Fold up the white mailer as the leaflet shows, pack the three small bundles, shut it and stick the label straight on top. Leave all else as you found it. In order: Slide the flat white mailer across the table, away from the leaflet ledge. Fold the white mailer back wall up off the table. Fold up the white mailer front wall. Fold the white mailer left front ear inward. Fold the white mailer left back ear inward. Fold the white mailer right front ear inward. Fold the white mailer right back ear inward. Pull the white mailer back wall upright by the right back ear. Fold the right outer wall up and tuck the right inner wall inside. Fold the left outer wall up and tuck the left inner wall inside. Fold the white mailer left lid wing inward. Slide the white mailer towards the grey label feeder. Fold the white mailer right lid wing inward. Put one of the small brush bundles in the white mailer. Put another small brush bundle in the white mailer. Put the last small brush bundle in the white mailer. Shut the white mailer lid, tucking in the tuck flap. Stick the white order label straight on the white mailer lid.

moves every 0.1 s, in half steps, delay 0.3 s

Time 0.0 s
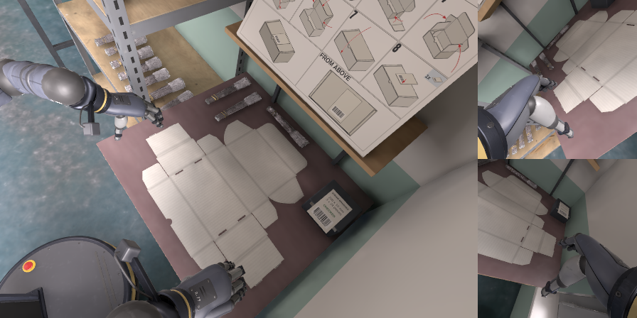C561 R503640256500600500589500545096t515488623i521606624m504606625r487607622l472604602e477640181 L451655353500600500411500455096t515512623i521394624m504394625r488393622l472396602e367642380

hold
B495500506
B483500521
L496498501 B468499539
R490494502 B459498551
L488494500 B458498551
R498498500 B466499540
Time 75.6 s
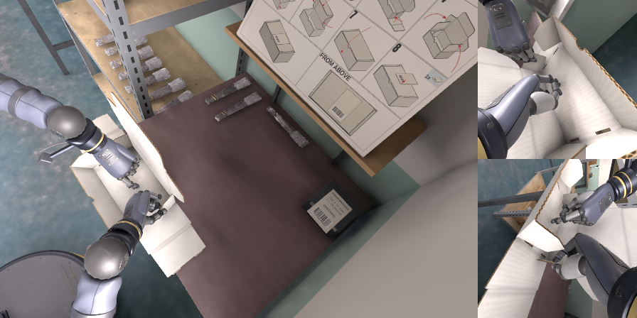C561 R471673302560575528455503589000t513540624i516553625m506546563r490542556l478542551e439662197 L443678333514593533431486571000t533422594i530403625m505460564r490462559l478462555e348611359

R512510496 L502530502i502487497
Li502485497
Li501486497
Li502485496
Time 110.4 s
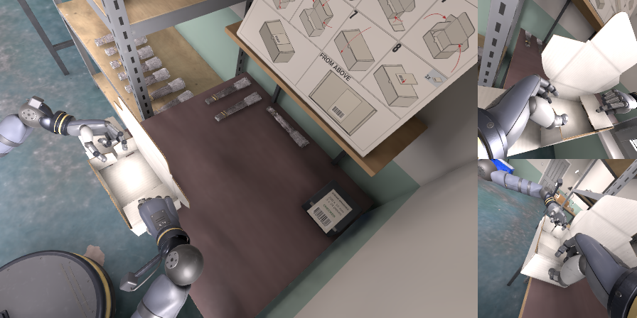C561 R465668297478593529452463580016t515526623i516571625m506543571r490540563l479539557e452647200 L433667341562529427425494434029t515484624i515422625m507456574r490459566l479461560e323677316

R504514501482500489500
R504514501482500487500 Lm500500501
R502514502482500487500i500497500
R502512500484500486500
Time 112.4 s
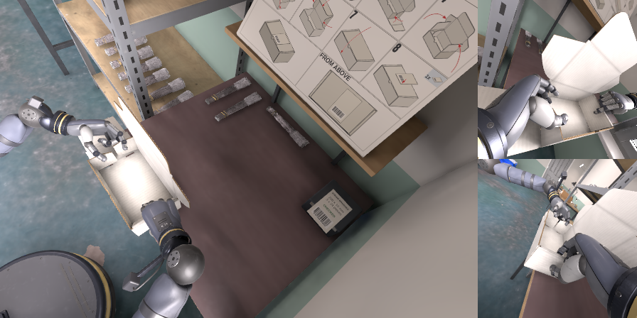C561 R467672296477593530452463580005t516535623i516566625m506543570r490540563l479539557e451648199 L433667341562529427425494434029t515484624i515422626m506457574r490459566l479461560e323677316

R506502497519500515500t501509498i502486496m500500499r500500499
R506502497521500515500t501509497i502485495l500500499 Lm500500501
R506500499516500512500t502510497i503483495 Lt496501500i497497500
Rt502511496i503482494m500500499r500500499
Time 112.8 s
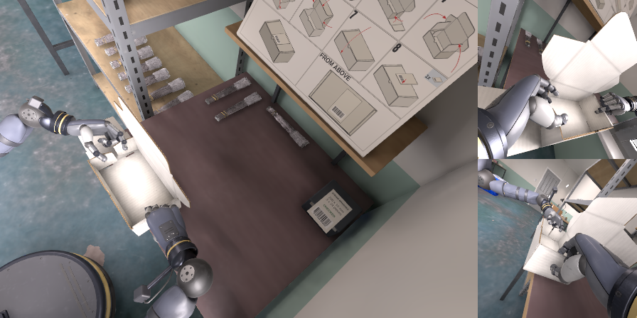C561 R467672296467585541457448574003t515536623i515565625m507543569r490541562l479540556e449651198 L433667341562529427425494434029t515483624i515422626m507456574r490459566l479461560e323677316

R502500502495502497500t502512496i503480493
R499500504482500487500 Lm499500500
R499498506475500482500t502514495i503479492m500501499r500501499l500500499e523470494
R499500506473500480500t503515494i504478492 Li498498499m499501500
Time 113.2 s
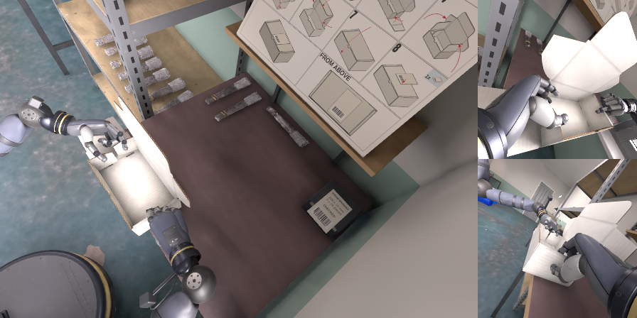C561 R467672296463580548460440569003t515537622i516565625m507543568r490541561l479540555e447653199 L433667341562529427425494434030t515484625i515422626m507456574r490459566l479461560e323677316

R499502506472500478500t503518493i504477491 Lt496501499
R499502504470500478500t503520492i504477491m500500499r499500499
R499504504470500478500
R499508504472500478500t503522491i504476491l500501499 Li497497500
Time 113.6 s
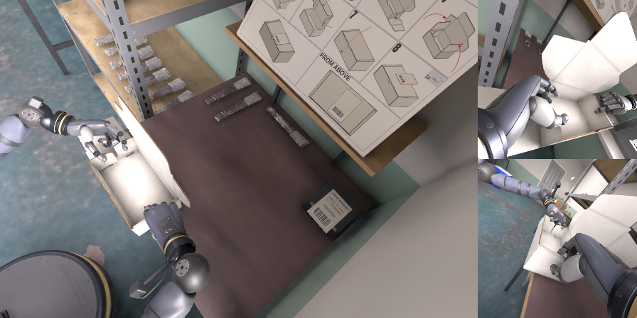C561 R467672296475592532453460579003t515536623i516563625m507544567r490542560l478540554e451648198 L433667341562529427425494434029t515484625i515422626m506456575r490459566l479461560e323677316

R499510504472500478500t503523490i504475490m500500499r500500499
R499512504470500476500t504525489i505475490
R499518504468500479500t504526488i503475489r500501499l501500499
R496524503470500478500t503527487i500474488m500500499 Lt495502500
